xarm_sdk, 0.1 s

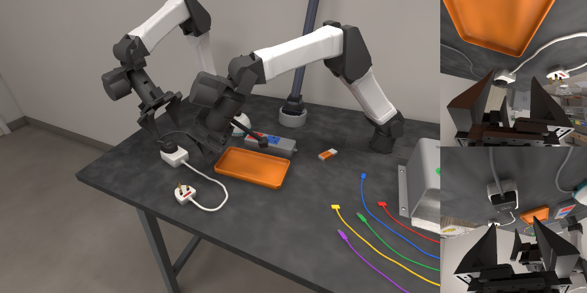R 368 -296 893, 7 63 -77, -98 21 7, 75. L 381 -119 873, 3 -54 -84, 99 14 -5, 75. Camera 854 188 1297, -69 -42 -58, -48 87 -6
right.set_servo_cartesian([368.2, -295.9, 893.5, 174.6, 39.1, -105.3])
right.set_gripper_position(845)
left.set_servo_cartesian([381.0, -119.1, 873.4, -176.7, 32.9, 99.6])
left.set_gripper_position(850)

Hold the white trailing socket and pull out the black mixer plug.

right.set_servo_cartesian([369.4, -323.9, 889.0, 178.3, 41.7, -107.2])
left.set_servo_cartesian([364.5, -161.3, 871.3, -179.7, 37.3, 90.8])
